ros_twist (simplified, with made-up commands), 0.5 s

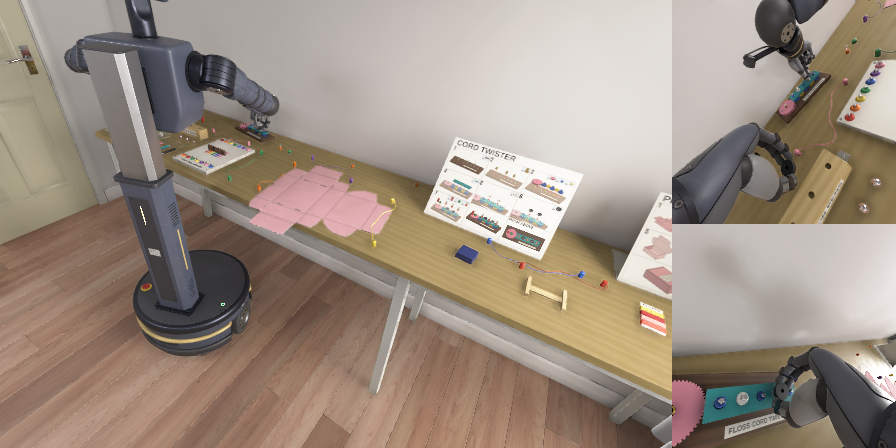R 607 -133 59, 1 0 -100, 41 -91 0, 16, tips 14 32 124, 24 63 124, 6 63 124, -10 42 56, -22 42 51. L 520 170 133, 1 0 -100, -70 71 -1, 19, tips 15 -30 125, 24 -63 125, 6 -64 126, -9 -41 62, -21 -39 57. Base. Camera -1022 -819 723, 80 12 -59, 20 -98 8

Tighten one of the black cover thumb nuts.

right_twist: {linear: {x: -0.003, y: 0.001, z: 0.013}, angular: {x: 0.00, y: 0.00, z: 1.25}}
right_gripper: {position: 0.023}
right_thumb: {thumb_x: -0.004, thumb_y: -0.037, thumb_z: 0.009}
right_index: {index_x: 0.002, index_y: 0.020, index_z: 0.004}
right_middle: {middle_x: 0.000, middle_y: 0.023, middle_z: 0.006}
right_ring: {ring_x: 0.000, ring_y: -0.002, ring_z: 0.000}
right_little: {little_x: 0.000, little_y: 0.000, little_z: 0.000}
left_twist: {linear: {x: 0.000, y: 0.000, z: 0.000}, angular: {x: 0.00, y: 0.00, z: 0.00}}
left_gripper: {position: 0.004}
left_thumb: {thumb_x: 0.000, thumb_y: 0.000, thumb_z: 0.000}
left_index: {index_x: 0.000, index_y: 0.000, index_z: 0.000}
left_middle: {middle_x: 0.000, middle_y: 0.000, middle_z: 0.000}
left_ring: {ring_x: 0.000, ring_y: 0.000, ring_z: 0.000}
left_little: {little_x: 0.000, little_y: 0.000, little_z: 0.000}
cmd_vel: {linear: {x: 0.000, y: 0.000}, angular: {z: 0.000}}
